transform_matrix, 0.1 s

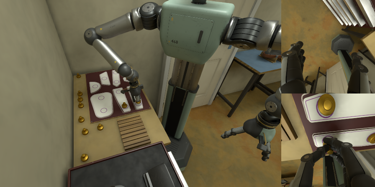R 209 -236 913, -17 4 -99, -65 -75 8, 1, tips 0 -6 144, 23 -3 143, 0 13 147, -23 7 146. L 378 380 1117, -1 0 -100, 0 -100 0, 126, tips 0 76 145, 23 -74 147, 0 -74 147, -23 -74 147. Base. Camera 866 166 1676, -64 -36 -67, -51 86 2
right matrix: 0.737 -0.654 -0.168 0.209 -0.658 -0.752 0.038 -0.236 -0.151 0.083 -0.985 0.913; gripper: 0.001; thumb: 0.000 -0.006 0.144; index: 0.023 -0.003 0.143; middle: 0.000 0.013 0.147; ring: -0.023 0.007 0.146
left matrix: 1.000 0.000 -0.007 0.378 0.000 -1.000 0.000 0.380 -0.007 0.000 -1.000 1.117; gripper: 0.126; thumb: 0.000 0.076 0.145; index: 0.023 -0.074 0.147; middle: 0.000 -0.074 0.147; ring: -0.023 -0.074 0.147
base: 0.000 0.000 0.000

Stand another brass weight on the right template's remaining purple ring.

right matrix: 0.737 -0.654 -0.168 0.210 -0.659 -0.751 0.034 -0.237 -0.149 0.086 -0.985 0.905; gripper: 0.000; thumb: 0.000 0.008 0.136; index: 0.023 -0.003 0.142; middle: 0.000 0.002 0.142; ring: -0.023 -0.002 0.142
left matrix: 1.000 0.001 -0.010 0.380 0.001 -1.000 -0.001 0.382 -0.010 0.001 -1.000 1.115
